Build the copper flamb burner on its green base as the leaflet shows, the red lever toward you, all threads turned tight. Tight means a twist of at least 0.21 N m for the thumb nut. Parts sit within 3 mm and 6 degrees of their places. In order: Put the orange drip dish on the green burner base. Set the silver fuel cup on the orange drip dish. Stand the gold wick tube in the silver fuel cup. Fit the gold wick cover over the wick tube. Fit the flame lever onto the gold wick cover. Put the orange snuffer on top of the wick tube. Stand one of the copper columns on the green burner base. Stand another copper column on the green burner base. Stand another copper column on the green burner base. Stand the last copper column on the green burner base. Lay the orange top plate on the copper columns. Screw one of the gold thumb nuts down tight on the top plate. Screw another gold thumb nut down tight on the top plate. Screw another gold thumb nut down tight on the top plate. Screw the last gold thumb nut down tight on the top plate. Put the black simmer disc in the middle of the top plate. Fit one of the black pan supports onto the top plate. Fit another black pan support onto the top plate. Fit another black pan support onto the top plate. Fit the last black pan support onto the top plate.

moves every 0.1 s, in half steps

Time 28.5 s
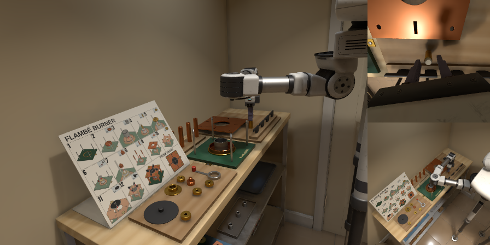C519 R577611554500600499534501594040e539547473

R500520500
R500514500
hold
R500502500
hold
R500500500502500500460
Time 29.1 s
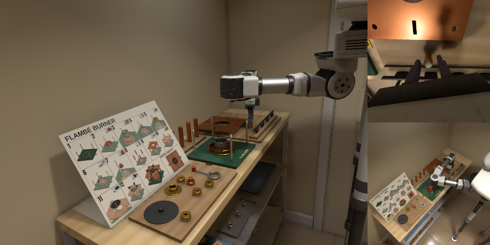C519 R577613554500600499534501594040e539549473

hold
hold
hold
hold
hold
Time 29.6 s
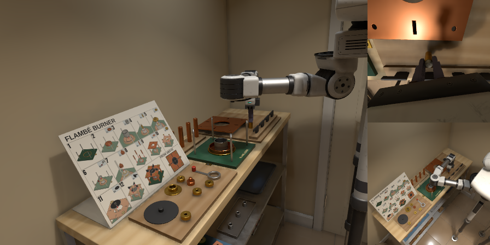C519 R577613554500600500534500594018e539549472

hold
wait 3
R496480498
R491460491
R475446471
R459444447
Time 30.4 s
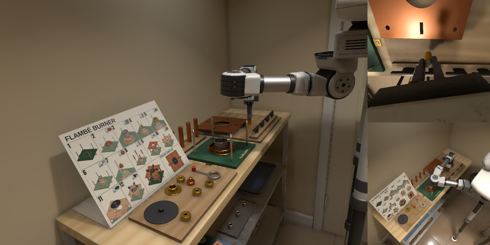C519 R575607551500600500534500594018e539546469

R443450430e508486408
R438460423
R434470419
R434474419
R433480416
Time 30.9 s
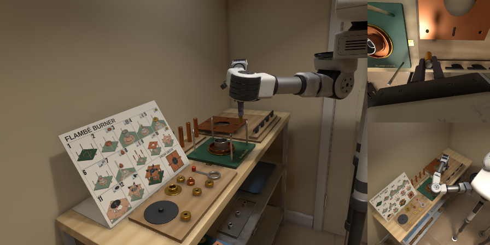C519 R558596530500600500534500594018e543543443

R433484416
R431488414
R431492414
R431496416
R433500416
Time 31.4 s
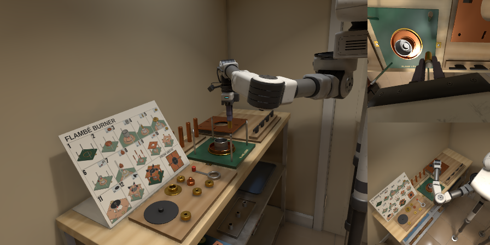C519 R540594508500600500534499594018e553545421

R434508419
R440518425
R456526445
R473528469
R489518487
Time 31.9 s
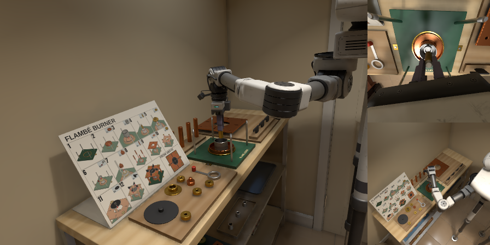C519 R529599494501600500534500594018e560549410

R496506496
hold
R500500500
R500502502
R502508502498500500500
R502516502
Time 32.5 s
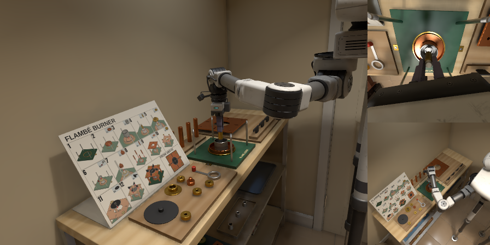C519 R529600493500600500534500594018e560549410

R502530502
R500542502
R500542502
R500536500
R500524500
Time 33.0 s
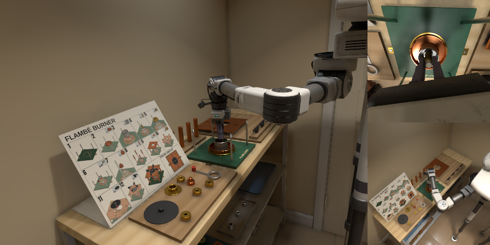C519 R529609494500600499534501594018e560553410

R500516500
hold
hold
R500502498
R500502498500500498510
R500502498500500498508
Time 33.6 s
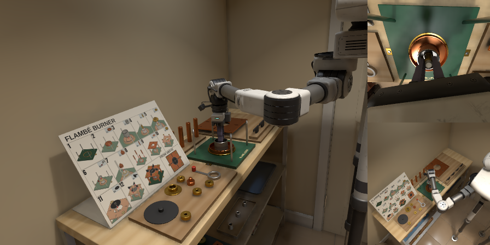C519 R529611494501600500534500594018e560554410

R500502498
hold
hold
hold
hold
hold
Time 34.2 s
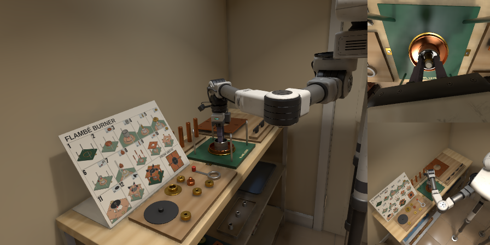C519 R529611494501600500534500594026e560555410

R500478500
R498456498500498500522
R491440487500496500500
R479442470500492500500e511478489
R458452443500486500500e523484476
